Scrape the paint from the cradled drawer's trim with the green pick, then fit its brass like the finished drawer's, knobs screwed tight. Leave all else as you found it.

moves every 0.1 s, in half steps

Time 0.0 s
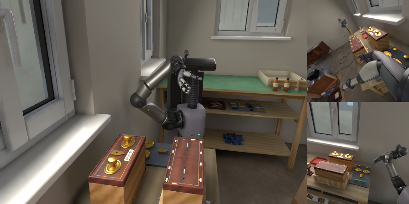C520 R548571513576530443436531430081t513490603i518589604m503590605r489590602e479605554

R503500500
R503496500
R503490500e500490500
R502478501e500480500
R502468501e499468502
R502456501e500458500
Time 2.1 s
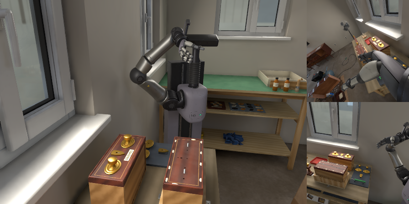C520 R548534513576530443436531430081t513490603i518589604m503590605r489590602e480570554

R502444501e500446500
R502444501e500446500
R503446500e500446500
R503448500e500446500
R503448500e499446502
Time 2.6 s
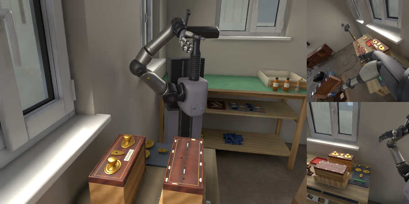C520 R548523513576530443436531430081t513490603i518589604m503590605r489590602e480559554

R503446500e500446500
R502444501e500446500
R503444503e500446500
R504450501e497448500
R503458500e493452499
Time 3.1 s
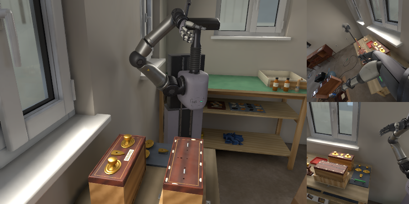C520 R548513513576530443436531430081t513490603i518589604m503590605r489590602e480548554

R503470500e493464499
R503482500
hold
hold
hold
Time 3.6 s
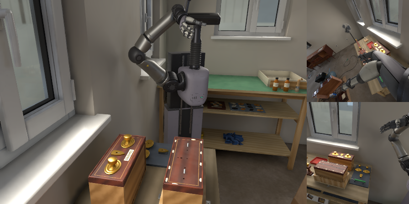C520 R548509513576530443436531430081t513490603i518589604m503590605r489590602e479543554

B500501499
B502504495
B505510488
B509517480
B512523473
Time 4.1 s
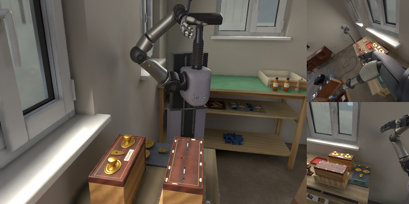C520 R549509512574530440433531433081t513490603i518589604m503590605r489590602e482543556

B515529467
B517534461
B520538454
B523543448
B526547443
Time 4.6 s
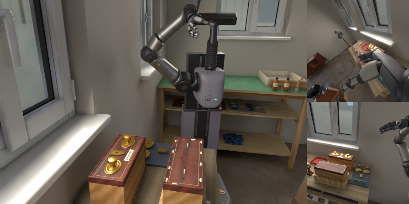C520 R555509509563530428422531445081t513490603i518589604m503590605r489590602e495543562

B528551439
B530554435
B531557431
B533559428
B534561426
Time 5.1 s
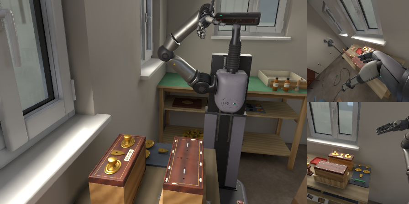C520 R562509501542530414411531467081t513490603i518589604m503590605r489590602e517543568

B535563425
R501500496 B536563424
B536563424
B535563424
B535562425
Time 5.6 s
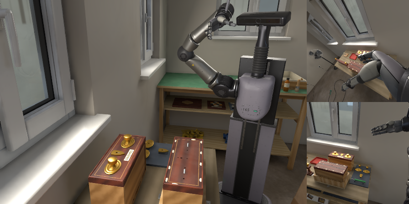C520 R568509490516530406405531494081t513490603i518589604m503590605r489590602e543543567

B534560427
B532558430
B530555434
B529552438
B527548442
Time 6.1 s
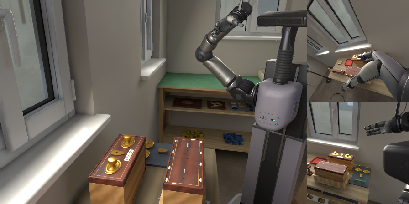C520 R570509479492530405406531518081t513490603i518589604m503590605r489590602e566543560

B524545446
B521540451
B519535458
B516530465
B513525471
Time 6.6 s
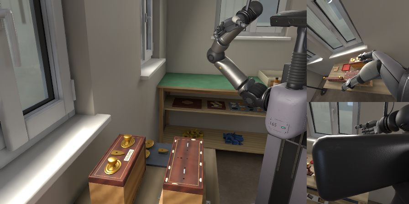C520 R569509472476530408411531533081t513490603i518589604m503590605r489590602e580543552

B509519477
B506513485
B503507492
B503504496
B506508492
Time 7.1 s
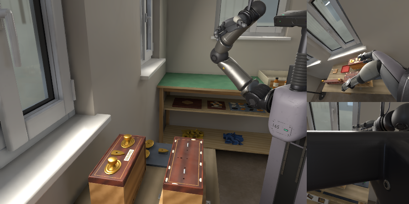C520 R569509470472530409412531537081t513490603i518589604m503590605r489590602e584543549

B513518483
B520528474
B526536466
B532542460
B536547455
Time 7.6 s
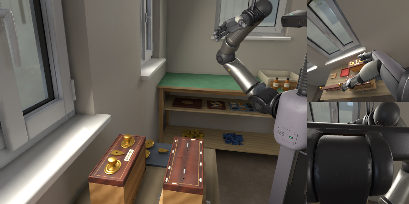C520 R565509459462530413417531547081t513490603i518589604m503590605r489590602e588543538

B538550452
B539552450
B539551450
B538549452
B535545456
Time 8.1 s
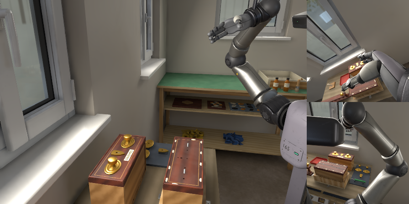C520 R555509444446530421427531562081t513490603i518589604m503590605r489590602e593543517

B531540461
B525534468
B518526475
B511516484
B505507493
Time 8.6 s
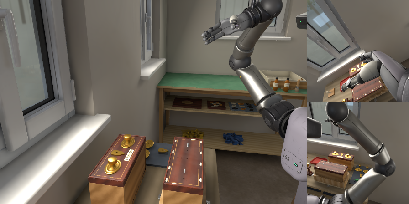C520 R549509436439531427434531568081t513490603i518589604m503590605r489590602e594543504

hold
hold
hold
hold
hold
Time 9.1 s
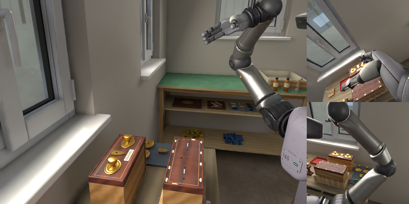C520 R549509437439530427434531568081t513490603i518589604m503590605r489590602e594543503

hold
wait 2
R498498499499500502500
R492492501495502506500
R482482506488504511500
R470472511482508519500
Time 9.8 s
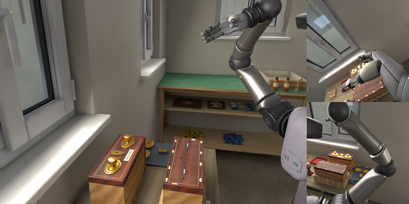C520 R548508437438527427433531568081t513490603i518589604m503590605r489590602e594544504

R459460521476510526500
R451448527468512536500
R448436538464512543500
R448428548461512553500
R450422557462510562500
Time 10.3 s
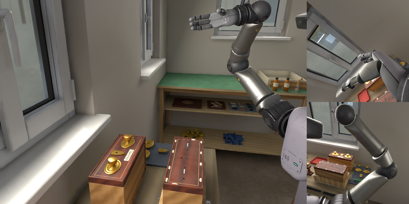C520 R538496444429495429431528567081t513490603i518589604m503590605r489590602e593548507

R459418565464508569500
R472420565469506575500
R488424565476502579500
R503436557486498582500
R518454544498492581500e515558536
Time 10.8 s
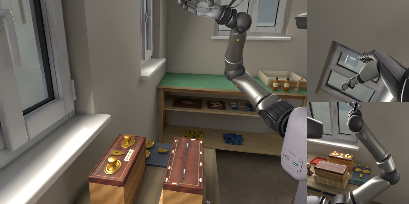C520 R533479457443447438424505565081t513490603i518589604m503590605r489590602e593558513

R528478526513488578500e520560535
R536508504528482573500e524560533
R534540484544480563500
R527576465559480548500
R515610453571480533500
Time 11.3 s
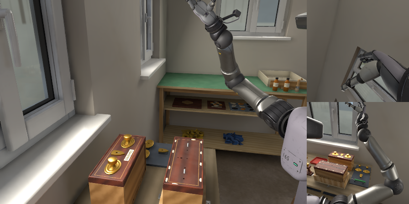C520 R540481458480441422427456552081t513490603i518589604m503590605r489590602e597570520

R501644446581482518500
R485674449588486500500
R471700460591492484500
R458722478591500469500
R450734500590508457500
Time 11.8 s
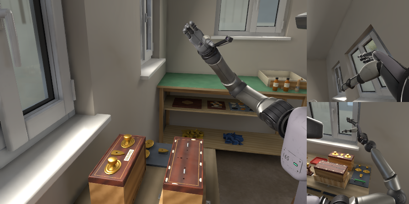C520 R538517449490494401423437512081t513490603i518589604m503590605r489590602e605582524

R451736522583516450500
R457730542579522446500
R466718560571528442500e542534506
R476700573566532443500
R485678581557534446500
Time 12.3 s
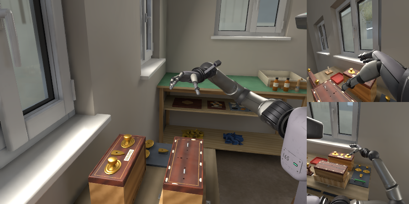C520 R529564458485549414405468499081t513490603i518589604m503590605r489590602e613592526

R494654583551534451500
R500630578541534456500
R505604572535530464500
R508580559526526472500
R508556543519518480500
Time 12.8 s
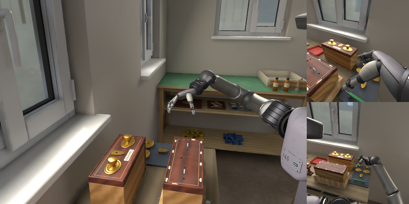C520 R529591474486575435401495515081t513490603i518589604m503590605r489590602e620595526

R505534525513512487500
R503516513
hold
hold
hold
hold
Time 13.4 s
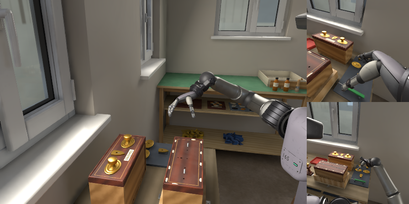C520 R530596478487579440402500520081t513490603i518589604m503590605r489590602e621595526

hold
hold
R499498494
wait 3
R500502497t500501500i500499500m500499500r500499500
R500522497t500509501i500491501m500491500r500491500e508512499
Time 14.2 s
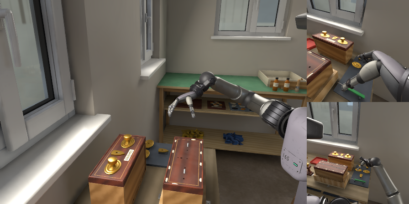C520 R530596478487579440402500520081t513490603i518589604m503590605r489590602e621595526

R500548497t500511501i500487501m500488500r500488500e515518497
R500580497t500515501i500486501m500488500r500488500
R500606497t500513500i500488500m500488500r500488500
R499622494t500512500i500489500m500488500r500488500
R499626494t500512500i500489500m500488500r500488500
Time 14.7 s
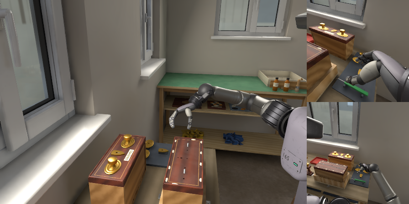C520 R529612477487579440402500520050t513508605i518570606m503572605r490572602e626599525

R501612496t500506500i500497500
R500592497501500498500t501511498i500495499m500498499r500495500
R501560498t500501500i500496500m500497500r500497500
Rt500503500m500496500r500497500
Rt501513497i500491498m500494499
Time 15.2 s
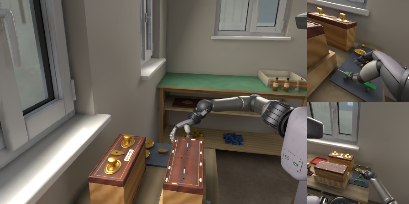C520 R529629477488579440402500520033t513517604i518561605m503563605r490563602e628600525

Rt500501500i500499500m500497500
Rt501511498i500493499m500497500
Rt499494502i500504501m500501501
R500506497t499495501
R497520497500498500500
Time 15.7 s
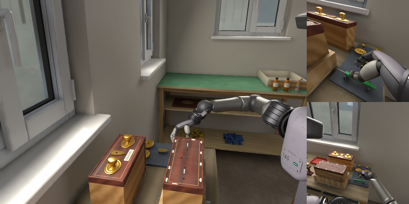C520 R530629477488579440402500520025t513522604i518559605m503560605r490561602e628600525

R497536497500496500500
R497550497500494500500
R497552497t500505500i500495500m500495500r500495500
R498546499
R500532497i500495500m500494500r500495500
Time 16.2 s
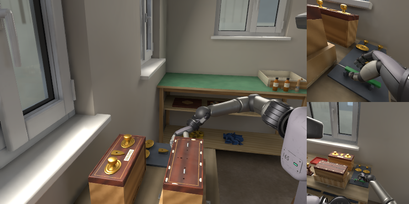C520 R529638477490579440401500517023t513522604i518557605m503557605r490558602e627599525

Rt500504500i500495500m500494500r500495500
Rt500503500i500495500m500495500r500495500
Rt500503500i500495500m500494500r500495500
Rt500504500i500495500m500494500r500494500
Rt500504500i500495500m500494500r500494500
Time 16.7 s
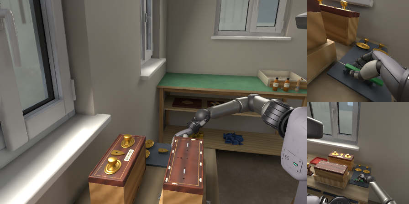C520 R529640477490579440401500517012t513526604i518550605m503549606r490551602e627599525

Rt500499500i500495500m500494500r500494500
Rt500501500i500497500m500498499r500494500
Rt500507498i500498499m500498498r500495500
Rt501513497i500496498m500498498
Rt501515495i500495497m500497498
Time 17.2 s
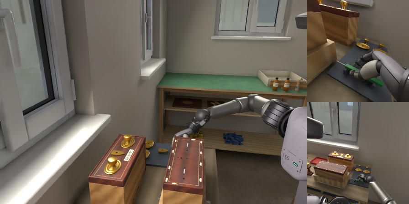C520 R529640477490579440401500517009t513527605i518548606m503547606r489544603e627599525

Rm500496498r500497499
R498496499t501513496i499493498m500495498
R498476499i499492498r501496498
R498448499500498500500
R498414496504488501500
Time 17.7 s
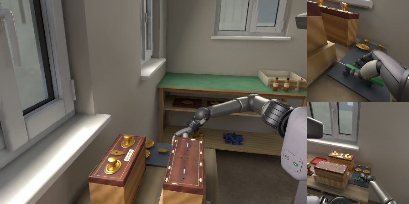C520 R529637477490579440401500517007t513528604i518548606m503547605r490542602e627599525

R498390493510474503500t500513496r500499500
R497372487516464503500
R496364483517458501500
R493362474517456501500
R494362464519454502500
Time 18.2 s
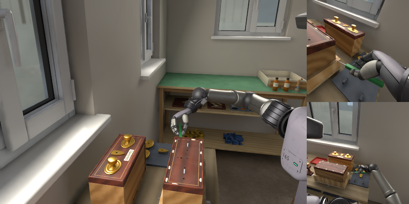C520 R528613475502584446400499495007t513528604i518548606m503547605r489542603e619595526

R492370450517456504500
R491384438517458504500
R490426437514464501500
R490468443512470502500
R493494461507480501500
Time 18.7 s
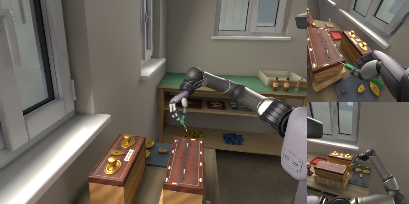C520 R527594465514590458406499467007t513528604i518548606m503547605r489542603e604584524

R497502479
Rt499513496
hold
hold
R507504498
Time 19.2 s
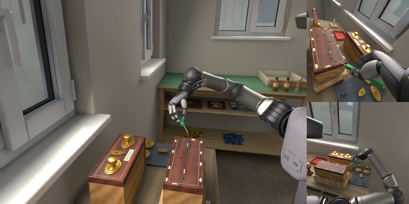C520 R526594463515590460407499463007t513527604i518548606m503547605r489542603e602583523

R511510499
R514516501
R517520504502500501500
R531516500
R548510493
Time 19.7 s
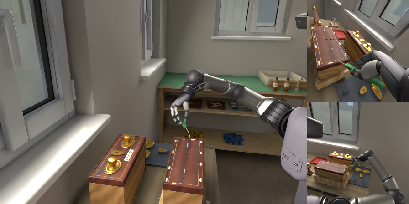C520 R529598463515591460407499463007t513527604i518548606m503547605r489542603e605585524

R563502487
R568500484
R551500485
R528500482
R505500465
